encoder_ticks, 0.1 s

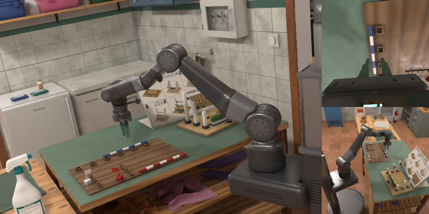R joints -14 58 48 0 75 -55, 730 94 92, 0 0 -100, -93 37 0, 28. Torso joints 470. Base. Camera -603 1297 763, 64 -71 -30, -77 -62 -16
1894,2707,2589,2046,2898,1426,28,470,0,0,2048

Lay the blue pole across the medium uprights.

1888,2746,2562,2046,2881,1434,28,470,0,0,2048
